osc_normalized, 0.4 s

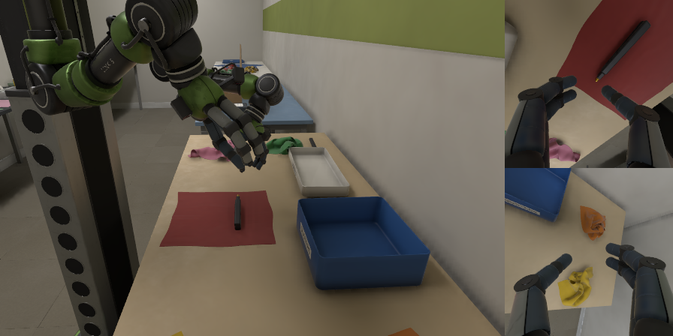R 467 -331 334, 62 -17 -76, 46 -71 53, 49, tips 0 -34 145, 12 33 147, -12 33 147. L 394 94 132, -1 -1 -100, -71 -70 1, 36, tips 0 27 145, 12 -26 146, -12 -25 146. Base. Camera 567 -796 524, -17 90 -40, 98 18 0

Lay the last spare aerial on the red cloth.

[0.000, 0.000, 0.000, 0.000, 0.000, 0.000, 0.21, 0.000, 0.000, 0.000, 0.000, 0.000, 0.000, 0.000, 0.000, 0.000, 0.096, 0.423, 0.116, 0.006, 0.007, 0.420, 0.43, 0.000, 0.000, 0.000, 0.000, 0.000, 0.000, 0.000, 0.000, 0.000, 0.000, 0.000, 0.000]
